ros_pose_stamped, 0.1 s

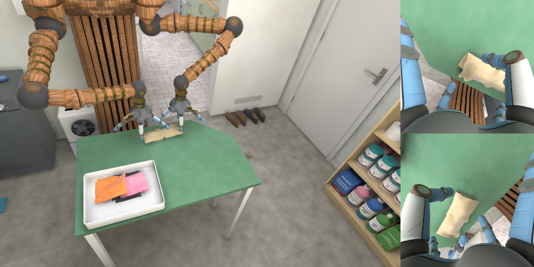R 425 97 922, 0 -1 -100, -98 21 0, 92, tips 0 -56 179, 146 0 157, 0 56 179, -146 0 157. L 411 324 921, 0 0 -100, 98 -21 0, 95, tips 0 58 179, 144 0 159, 0 -57 179, -146 0 158. Base. Camera 1384 2 1860, -64 31 -70, 35 93 9
right_pose: {position: {x: 0.4245, y: 0.0968, z: 0.9217}, orientation: {x: 0.630, y: -0.777, z: 0.003, w: 0.003}}
right_gripper: {position: 0.0920}
right_thumb: {thumb_x: 0.0000, thumb_y: -0.0558, thumb_z: 0.1790}
right_index: {index_x: 0.1464, index_y: 0.0000, index_z: 0.1573}
right_middle: {middle_x: 0.0002, middle_y: 0.0558, middle_z: 0.1788}
right_ring: {ring_x: -0.1460, ring_y: 0.0001, ring_z: 0.1573}
left_pose: {position: {x: 0.4105, y: 0.3237, z: 0.9206}, orientation: {x: -0.777, y: -0.630, z: 0.002, w: 0.001}}
left_gripper: {position: 0.0954}
left_thumb: {thumb_x: 0.0000, thumb_y: 0.0577, thumb_z: 0.1791}
left_index: {index_x: 0.1439, index_y: 0.0002, index_z: 0.1595}
left_middle: {middle_x: 0.0001, middle_y: -0.0573, middle_z: 0.1791}
left_ring: {ring_x: -0.1458, ring_y: 0.0000, ring_z: 0.1578}
base: {forward: 0.0000, left: 0.0000, turn_left: 0.000}

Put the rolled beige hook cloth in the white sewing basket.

right_pose: {position: {x: 0.4243, y: 0.1140, z: 0.9120}, orientation: {x: 0.630, y: -0.777, z: 0.002, w: 0.001}}
right_gripper: {position: 0.0922}
right_thumb: {thumb_x: 0.0000, thumb_y: -0.0559, thumb_z: 0.1790}
right_index: {index_x: 0.1461, index_y: 0.0000, index_z: 0.1575}
right_middle: {middle_x: 0.0002, middle_y: 0.0559, middle_z: 0.1787}
right_ring: {ring_x: -0.1461, ring_y: 0.0001, ring_z: 0.1573}
left_pose: {position: {x: 0.4095, y: 0.3203, z: 0.9105}, orientation: {x: -0.776, y: -0.630, z: 0.002, w: 0.000}}
left_gripper: {position: 0.0957}
left_thumb: {thumb_x: 0.0000, thumb_y: 0.0578, thumb_z: 0.1791}
left_index: {index_x: 0.1463, index_y: 0.0002, index_z: 0.1577}
left_middle: {middle_x: 0.0002, middle_y: -0.0575, middle_z: 0.1791}
left_ring: {ring_x: -0.1458, ring_y: 0.0000, ring_z: 0.1581}
